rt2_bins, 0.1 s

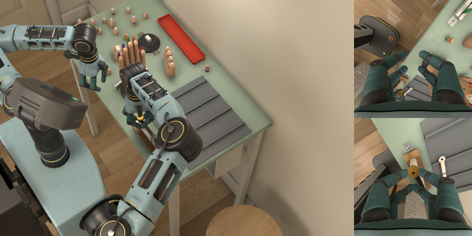R 364 138 865, -4 -8 -100, 90 -43 0, 17, tips 18 -16 130, 19 17 131, -19 5 130, -19 -5 130. L 319 335 900, 0 0 -100, 84 54 0, 23, tips 19 20 131, 19 -20 131, -19 -20 131, -19 19 131. Base. Camera -35 -615 2227, 31 43 -85, 80 -59 -1

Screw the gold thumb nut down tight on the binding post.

0 127 130 128 128 128 105 251 128 128 128 128 128 128 128 128 128 128 128 128 128 128 128 128 128 128 202 128 128 128 128 128 128 128 128 128 128 128 128 128 128 128
